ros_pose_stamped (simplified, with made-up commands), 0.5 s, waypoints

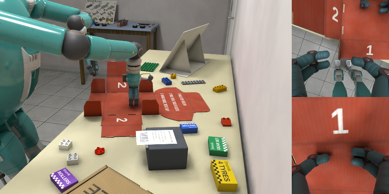R 532 -2 4, -2 6 -100, 0 -100 -6, 42, tips 0 -30 129, 12 29 130, -12 29 130. L 356 121 102, 29 -5 -95, 0 -100 5, 42, tips 0 30 130, 12 -29 130, -12 -29 130. Base. Camera 505 -1075 498, 7 91 -40, 100 -7 1
right_pose: {position: {x: 0.5316, y: -0.0017, z: 0.0036}, orientation: {x: -1.000, y: 0.000, z: 0.008, w: 0.028}}
right_gripper: {position: 0.0422}
right_thumb: {thumb_x: 0.0000, thumb_y: -0.0305, thumb_z: 0.1293}
right_index: {index_x: 0.0115, index_y: 0.0287, index_z: 0.1302}
right_middle: {middle_x: -0.0115, middle_y: 0.0289, middle_z: 0.1305}
left_pose: {position: {x: 0.3564, y: 0.1212, z: 0.1018}, orientation: {x: 0.989, y: 0.004, z: 0.148, w: 0.023}}
left_gripper: {position: 0.0421}
left_thumb: {thumb_x: 0.0000, thumb_y: 0.0302, thumb_z: 0.1297}
left_index: {index_x: 0.0115, index_y: -0.0290, index_z: 0.1304}
left_middle: {middle_x: -0.0115, middle_y: -0.0288, middle_z: 0.1305}
base: {forward: 0.0000, left: 0.0000, turn_left: 0.000}

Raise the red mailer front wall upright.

right_pose: {position: {x: 0.5306, y: -0.0006, z: -0.0132}, orientation: {x: -0.999, y: -0.004, z: 0.014, w: 0.040}}
right_gripper: {position: 0.0478}
right_thumb: {thumb_x: 0.0000, thumb_y: -0.0305, thumb_z: 0.1294}
right_index: {index_x: 0.0115, index_y: 0.0347, index_z: 0.1372}
right_middle: {middle_x: -0.0115, middle_y: 0.0339, middle_z: 0.1365}
left_pose: {position: {x: 0.3691, y: 0.1224, z: 0.0559}, orientation: {x: 0.989, y: 0.003, z: 0.147, w: 0.024}}
left_gripper: {position: 0.0271}
left_thumb: {thumb_x: 0.0000, thumb_y: 0.0248, thumb_z: 0.1297}
left_index: {index_x: 0.0115, index_y: -0.0195, index_z: 0.1303}
left_middle: {middle_x: -0.0115, middle_y: -0.0195, middle_z: 0.1304}
